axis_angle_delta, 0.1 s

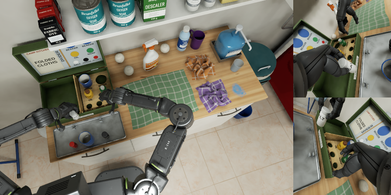R 524 -80 1050, 0 0 -100, 64 77 0, 55, tips 13 5 105, 19 73 106, 5 73 105, -9 33 56, -18 33 50. L 482 102 1070, -1 1 -100, -76 65 1, 23, tips 13 -21 104, 20 -57 105, 5 -57 105, -8 -35 47, -18 -35 43. Base. Camera 117 -214 2077, 36 -7 -93, -17 -98 1

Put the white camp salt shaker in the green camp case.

right position: -5.6 1.2 -0.4; rotation: 0.03 0.05 1.00 9.7; gripper: 5.6; thumb: 0.0 0.0 0.0; index: 0.0 0.0 0.0; middle: 0.0 0.0 0.0; ring: 0.0 0.0 -0.1; little: 0.0 0.0 0.0
left position: 4.3 -3.2 -0.1; rotation: -0.04 -0.06 1.00 7.0; gripper: 0.9; thumb: 0.2 -1.9 -0.6; index: -0.1 1.0 -0.3; middle: 0.0 1.0 -0.4; ring: -0.1 0.0 -0.1; little: 0.0 0.0 0.0
base: 0.0 0.0 0.0
